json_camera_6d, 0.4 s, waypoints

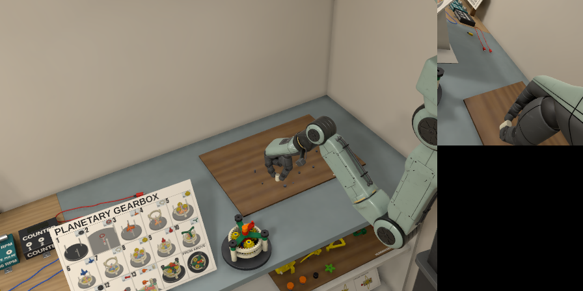R 195 96 1637, 4 75 66, -82 -35 44, 2, tips 19 40 149, 21 70 151, 8 53 78, -14 50 70. Base. Camera 1271, -8 -77 -64
{"arm": {"position": [0.195, 0.096, 1.637], "rotation": [-0.564, 0.562, -0.605, -0.825, -0.351, 0.443], "gripper": 0.002, "thumb": [0.019, 0.040, 0.149], "index": [0.021, 0.070, 0.151], "middle": [0.008, 0.053, 0.078], "ring": [-0.014, 0.050, 0.070]}, "base": [0.000, 0.000, 0.000]}

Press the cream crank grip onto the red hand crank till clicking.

{"arm": {"position": [0.129, 0.171, 1.540], "rotation": [-0.558, 0.559, -0.614, -0.829, -0.348, 0.437], "gripper": 0.000, "thumb": [0.020, 0.050, 0.147], "index": [0.023, 0.061, 0.149], "middle": [0.008, 0.053, 0.078], "ring": [-0.014, 0.050, 0.070]}, "base": [0.000, 0.000, 0.000]}
